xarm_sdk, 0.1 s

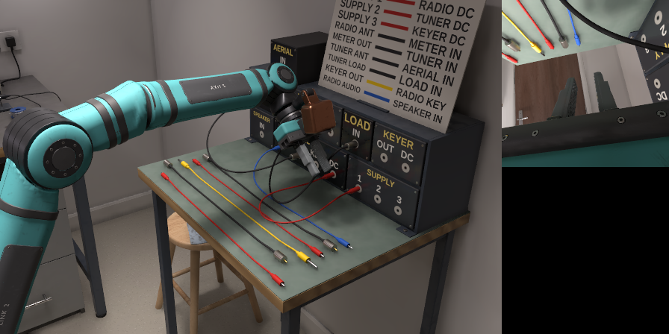R 871 -182 149, -9 -72 -69, 99 -13 0, 27. Camera 15 -841 688, 62 64 -45, 72 -70 -1
arm.set_servo_cartesian([871.2, -181.7, 149.3, 179.9, 46.6, 82.6])
arm.set_gripper_position(205)

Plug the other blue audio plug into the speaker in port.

arm.set_servo_cartesian([865.3, -194.7, 142.9, 180.3, 46.8, 80.3])
